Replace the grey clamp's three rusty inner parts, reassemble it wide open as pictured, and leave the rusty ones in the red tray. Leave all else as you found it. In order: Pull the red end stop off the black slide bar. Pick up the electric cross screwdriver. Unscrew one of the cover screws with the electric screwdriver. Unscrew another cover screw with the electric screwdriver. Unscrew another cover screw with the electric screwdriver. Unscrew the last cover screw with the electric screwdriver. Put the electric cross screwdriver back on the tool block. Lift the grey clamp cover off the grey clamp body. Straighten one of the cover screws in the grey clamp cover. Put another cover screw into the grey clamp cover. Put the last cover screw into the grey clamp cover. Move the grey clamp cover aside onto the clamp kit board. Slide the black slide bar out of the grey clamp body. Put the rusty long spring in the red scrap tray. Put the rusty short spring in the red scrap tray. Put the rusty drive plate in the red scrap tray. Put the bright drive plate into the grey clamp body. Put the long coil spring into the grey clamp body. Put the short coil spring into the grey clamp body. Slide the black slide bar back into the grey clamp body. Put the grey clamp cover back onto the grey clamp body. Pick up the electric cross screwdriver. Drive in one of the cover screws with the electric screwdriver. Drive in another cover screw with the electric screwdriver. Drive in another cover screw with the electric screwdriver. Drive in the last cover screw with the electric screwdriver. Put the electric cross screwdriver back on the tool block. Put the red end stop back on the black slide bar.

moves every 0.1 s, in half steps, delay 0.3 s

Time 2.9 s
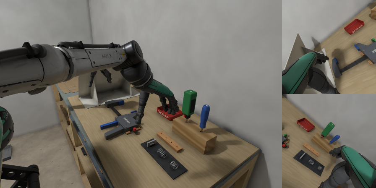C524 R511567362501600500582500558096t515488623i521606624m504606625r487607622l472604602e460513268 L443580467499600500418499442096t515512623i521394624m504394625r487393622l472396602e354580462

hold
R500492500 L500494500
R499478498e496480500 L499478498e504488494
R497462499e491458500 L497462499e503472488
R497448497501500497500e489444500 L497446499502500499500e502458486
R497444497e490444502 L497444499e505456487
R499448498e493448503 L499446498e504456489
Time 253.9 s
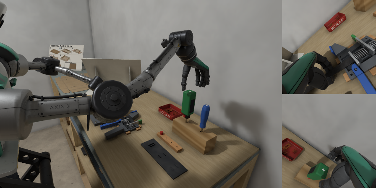C524 R555562411500600500584500554074t515502624i521591625m504592625r488592622l472594608e482548342 L468621453500600501415500447014t514469624i523439625m506439625r490457556l478458551e372558478

Li500505499
R500500496
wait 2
Lt503491498m500504499
hold
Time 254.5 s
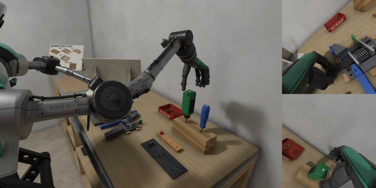C524 R555562411500600500584500554074t515502624i521591625m504592625r488592622l472594608e482548341 L468621453500600501415500447015t515469624i524439626m506439625r490457556l478458551e372558478

Lt503492498i499504499
Lt502496499i500502499m500502499
Lt500500499i500501500m500500499
Lt500501500i500499500m500499500
R499498498 Lt500502500i500499500m500499500
Lt500502500i500498500m500498500
Lt500503500i500497500m500497500
Lt500508500i500491499m500492499r500501504l500501503
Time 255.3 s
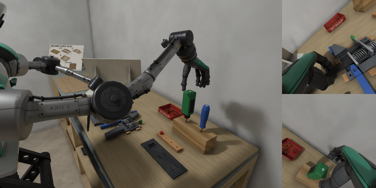C524 R556562411500600500584500554074t515502624i521591625m504592625r488592622l472594608e482548341 L469621452500600500415500447017t515470624i524438626m507438625r490457556l478458551e372558478

Lt500506500m500493500
Li500495499r500502507l501502506
Li500499500l500501503
Lr500500503l500500503
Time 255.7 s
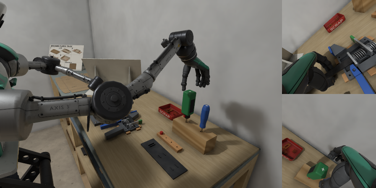C524 R555562411500600500584500554074t515502624i521591625m504592625r488592622l472594608e482548341 L469621452500600500415500447025t514474624i524433626m507433625r490458557l478458551e372558478

Lr500500502l500500502
Lr500500502
hold
L500488500t501506500i500494500m500494500r500500502l501500501
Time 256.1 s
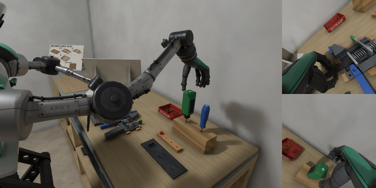C524 R555562411500600500584500554074t515502624i521591625m504592625r488592622l472594608e482548341 L468621452500600500415500447034t514478624i524428625m507429625r490459564l478460557e372558478

L500470500t501512500i500488500m500488500
L493454499t500516500i500484500m500484500
L478450495t500517500i500483500m500483500l500501501
L455458487t500518500i499486500m500483500
L427480480t500517499i500484499m500483500
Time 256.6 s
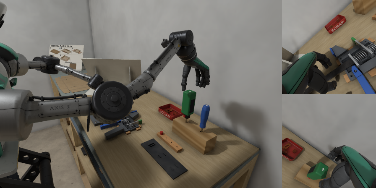C524 R556562411500600500584500554074t515502624i521591625m504592625r488592622l472594608e482548341 L468617452500600500415500447051t515486624i524420625m507420626r490459566l479460559e372557478

L412494475t500512499m499487500
L410500474i500493499e433488508
L422500478
L442500482
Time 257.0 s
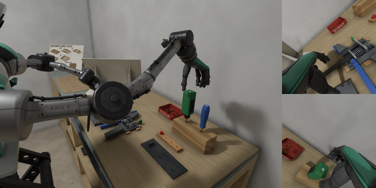C524 R556562411500600500584500554074t515502624i521591625m504592625r488592622l472594608e482548341 L457610449500600501415501447095t515508624i524398625m507398626r490459566l478461560e364554480

L464500488
hold
hold
L500500500
